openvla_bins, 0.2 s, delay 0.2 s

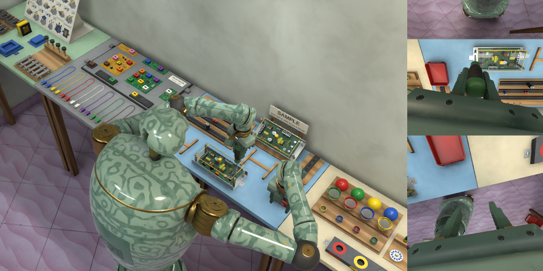R 286 261 1697, -2 66 75, 77 49 -41, 58. L 139 68 1787, -3 67 74, -60 -60 52, 29. Base. Camera 1602, 2 -67 -75

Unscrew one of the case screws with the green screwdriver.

128 128 128 128 128 128 134 128 129 127 126 189 197 44 128 128 128
